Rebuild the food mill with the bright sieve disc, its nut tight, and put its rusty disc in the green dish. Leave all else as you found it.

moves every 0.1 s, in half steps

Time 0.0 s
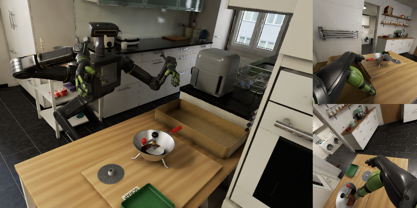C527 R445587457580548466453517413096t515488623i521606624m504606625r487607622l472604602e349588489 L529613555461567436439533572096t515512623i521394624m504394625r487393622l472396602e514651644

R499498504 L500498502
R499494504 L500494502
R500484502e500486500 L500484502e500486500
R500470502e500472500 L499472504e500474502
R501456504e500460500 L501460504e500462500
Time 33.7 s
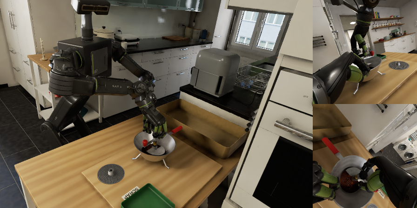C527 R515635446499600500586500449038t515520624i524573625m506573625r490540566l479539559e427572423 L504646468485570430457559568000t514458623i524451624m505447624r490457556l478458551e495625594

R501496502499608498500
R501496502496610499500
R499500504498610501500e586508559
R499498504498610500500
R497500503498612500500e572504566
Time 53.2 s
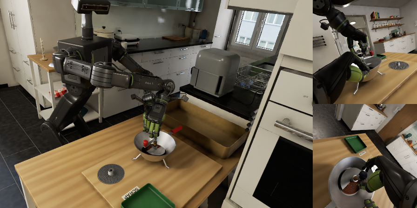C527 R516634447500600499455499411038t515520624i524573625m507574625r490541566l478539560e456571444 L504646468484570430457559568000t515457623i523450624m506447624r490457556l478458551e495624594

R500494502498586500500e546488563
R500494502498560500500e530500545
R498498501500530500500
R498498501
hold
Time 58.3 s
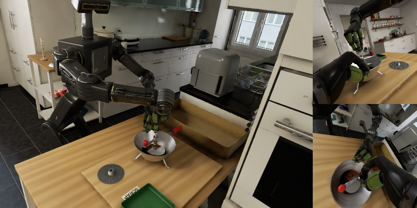C527 R514626445500600499506501600023t514528624i524565625m506567625r490543556l478542551e445580434 L505646468485570430457559568000t515459624i523448625m506445625r490457556l478458551e495623594

R459492498500560500500e405494437 L500492506t500509500i501489500m500491500r500501502l500501501
R453498498502568500500 L500482515t500524500i502474500m500478500r500502504l501502503
R452498500500570498500 L503470521t500520501i500475500m500482501r500501503l501502505
R452502502500572498500 L505466528i500485500r500501506
R452500502500572500500 L504464526501496504500i499498500
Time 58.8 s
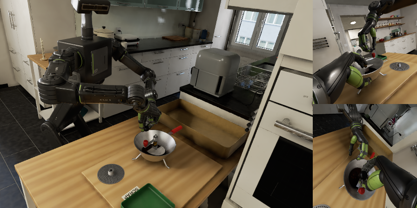C527 R502626444500600499564501577023t514528624i524565625m506567625r490543556l478542551e417579420 L506641473485570430456558568043t515481624i524422625m506425625r490459561l479461556e498621598

R452500500500572500500 L505464522502490509500r500500504l500500502
R453500498500570500500 L504466516504482516500r500500502l500500502
R453500498500570500500 L506472508507474520500r500500502
R455498499500570500500 L506474501510468525500l500500502
R455500499500572500500t503519494 L508474502510466527500r500500502
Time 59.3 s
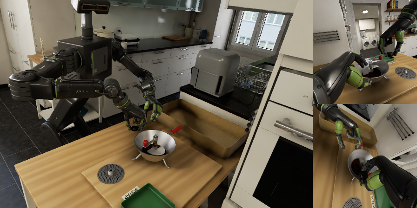C527 R489627443500600499598500521023t514528624i524565625m506567625r490543556l478542551e395577417 L507633475487572432433544559042t515482624i523425625m506424625r490459565l478461559e494626599

R457502497500572500500 L506474501510466527500r500501501l501500501
R457506497500572500500 L508478502510464527500l501500501
R459514498500572500500 L509478498512464528500
R464528497498570500500e502500499 L508476494514466528500
R471546499498570500500e524502496 L513476483516470527500
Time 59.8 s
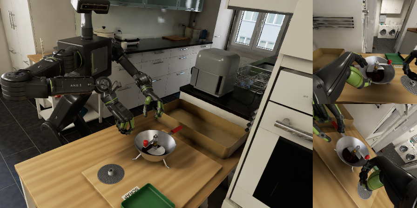C527 R479632442500600499590500457023t515528624i524566625m506567625r490543556l478542551e388578417 L510627474489576435409518536042t515482624i523425625m506424625r490460566l479461560e490629587

R484566500500566500500 L517480467522480520500
R492582500500560500500 L516486454524494512500e521442427
R496590501498554500500 L513492448522510502500e527426441
R498590501498544500500 L514500446520520493500e525424451
R499580504500534500500 L514500446519524490500e519422449
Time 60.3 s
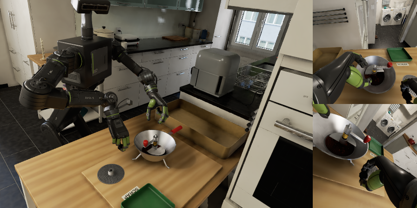C527 R477656441500600500559500420023t515528624i524566625m506567625r490543556l478542551e402584417 L514626461484586452409506542042t515482624i523425625m506424625r490460566l479461560e495613569

R497564503500522500500 L512500445519526490500e510422445
R497542503500510500500 L510502445519528490500e496426441
R498526501 L508500452515524491500e488436443
R498518501 L507500463510518492500e483450452
R499510504 L507500479508512494500e484470465
